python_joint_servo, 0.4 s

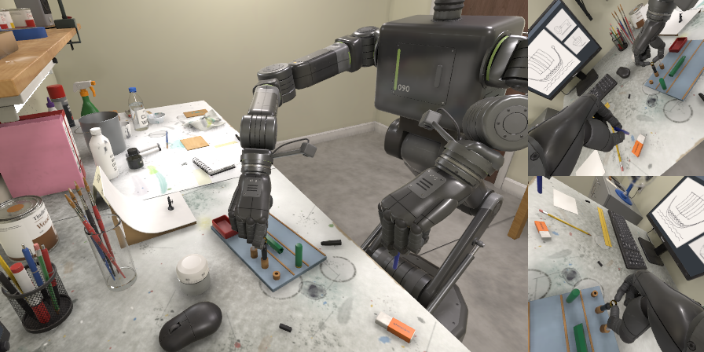R joints 83 10 -86 60 75 -49 7, 626 45 78, 0 0 -100, 71 71 0, 2, tips 17 34 106, 18 57 108, 7 44 67, -10 41 60, -22 41 54. L joints 119 61 -123 108 79 -43 32, 519 270 163, 0 0 -100, -94 34 0, 0, tips 15 -35 125, 16 -53 126, 7 -44 68, -10 -41 61, -22 -40 55. Torso joints 248. Base. Camera 898 478 511, -48 -73 -48, -82 57 -4
right.servo_j([1.445, 0.173, -1.499, 1.047, 1.307, -0.856, 0.120])
right.gripper.move(0.002)
right.move_thumb(0.017, 0.034, 0.106)
right.move_index(0.018, 0.057, 0.108)
right.move_middle(0.007, 0.044, 0.067)
right.move_ring(-0.010, 0.041, 0.060)
right.move_little(-0.022, 0.041, 0.054)
left.servo_j([2.086, 1.071, -2.141, 1.886, 1.372, -0.757, 0.566])
left.gripper.move(0.000)
left.move_thumb(0.015, -0.035, 0.125)
left.move_index(0.016, -0.053, 0.126)
left.move_middle(0.007, -0.044, 0.068)
left.move_ring(-0.010, -0.041, 0.061)
left.move_little(-0.022, -0.040, 0.055)
torso.move(0.248)
base.move(0.000, 0.000, 0.000)

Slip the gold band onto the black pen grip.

right.servo_j([1.434, 0.172, -1.501, 1.043, 1.302, -0.845, 0.117])
right.gripper.move(0.000)
right.move_thumb(0.017, 0.035, 0.105)
right.move_index(0.019, 0.054, 0.106)
right.move_middle(0.006, 0.044, 0.067)
right.move_little(-0.022, 0.041, 0.055)
left.move_thumb(0.015, -0.042, 0.123)
left.move_index(0.018, -0.047, 0.125)
left.move_little(-0.021, -0.040, 0.055)
